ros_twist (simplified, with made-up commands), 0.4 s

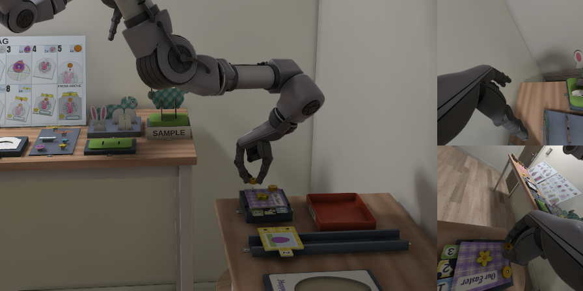R 384 -331 68, 0 0 -100, -35 94 0, 12, tips 15 32 124, 22 60 126, 5 60 125, -12 43 56, -28 39 51. L 593 425 282, 0 0 -100, -100 0 0, 96, tips 15 12 123, 26 -105 124, 5 -106 125, -16 -106 122, -40 -102 103. Base. Camera -656 -1325 609, 65 69 -31, 73 -68 0

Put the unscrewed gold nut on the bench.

right_twist: {linear: {x: -0.045, y: -0.054, z: 0.020}, angular: {x: 0.00, y: -0.01, z: -1.28}}
right_gripper: {position: 0.000}
right_thumb: {thumb_x: 0.000, thumb_y: 0.000, thumb_z: 0.000}
right_index: {index_x: 0.000, index_y: 0.000, index_z: 0.000}
right_middle: {middle_x: 0.000, middle_y: 0.000, middle_z: 0.000}
right_ring: {ring_x: 0.000, ring_y: 0.000, ring_z: 0.000}
right_little: {little_x: 0.000, little_y: 0.000, little_z: 0.000}
left_twist: {linear: {x: 0.000, y: 0.000, z: 0.000}, angular: {x: 0.00, y: 0.00, z: 0.00}}
left_gripper: {position: 0.096}
left_thumb: {thumb_x: 0.000, thumb_y: 0.000, thumb_z: 0.000}
left_index: {index_x: 0.000, index_y: 0.000, index_z: 0.000}
left_middle: {middle_x: 0.000, middle_y: 0.000, middle_z: 0.000}
left_ring: {ring_x: 0.000, ring_y: 0.000, ring_z: 0.000}
left_little: {little_x: 0.000, little_y: 0.000, little_z: 0.000}
cmd_vel: {linear: {x: 0.000, y: 0.000}, angular: {z: 0.000}}
